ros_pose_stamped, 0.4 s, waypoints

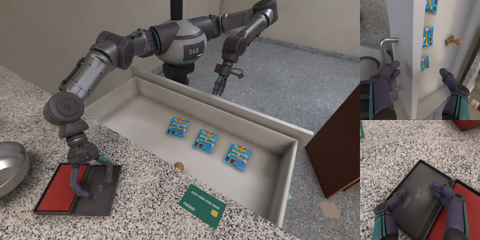R 444 -520 180, 67 -5 -74, 5 -99 11, 37, tips 0 -25 96, 8 24 97, -8 24 97. L 316 -45 153, 20 -52 -83, 30 -77 56, 61, tips 0 36 97, 8 -36 97, -8 -36 97. Camera 677 -477 545, -57 42 -71, 58 82 1
right_pose: {position: {x: 0.4439, y: -0.5205, z: 0.1805}, orientation: {x: 0.931, y: 0.043, z: 0.360, w: 0.042}}
right_gripper: {position: 0.0372}
right_thumb: {thumb_x: 0.0000, thumb_y: -0.0245, thumb_z: 0.0957}
right_index: {index_x: 0.0076, index_y: 0.0240, index_z: 0.0967}
right_middle: {middle_x: -0.0076, middle_y: 0.0240, middle_z: 0.0966}
left_pose: {position: {x: 0.3156, y: -0.0449, z: 0.1528}, orientation: {x: 0.940, y: 0.178, z: 0.054, w: 0.287}}
left_gripper: {position: 0.0608}
left_thumb: {thumb_x: 0.0000, thumb_y: 0.0364, thumb_z: 0.0965}
left_index: {index_x: 0.0076, index_y: -0.0357, index_z: 0.0971}
left_middle: {middle_x: -0.0076, middle_y: -0.0357, middle_z: 0.0971}

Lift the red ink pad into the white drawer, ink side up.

right_pose: {position: {x: 0.4228, y: -0.5146, z: 0.1769}, orientation: {x: 0.930, y: 0.070, z: 0.359, w: 0.031}}
right_gripper: {position: 0.0375}
right_thumb: {thumb_x: 0.0000, thumb_y: -0.0248, thumb_z: 0.0957}
right_index: {index_x: 0.0076, index_y: 0.0242, index_z: 0.0967}
right_middle: {middle_x: -0.0076, middle_y: 0.0242, middle_z: 0.0966}
left_pose: {position: {x: 0.3163, y: -0.0448, z: 0.1528}, orientation: {x: 0.940, y: 0.178, z: 0.054, w: 0.287}}
left_gripper: {position: 0.0609}
left_thumb: {thumb_x: 0.0000, thumb_y: 0.0366, thumb_z: 0.0965}
left_index: {index_x: 0.0076, index_y: -0.0359, index_z: 0.0971}
left_middle: {middle_x: -0.0076, middle_y: -0.0359, middle_z: 0.0971}
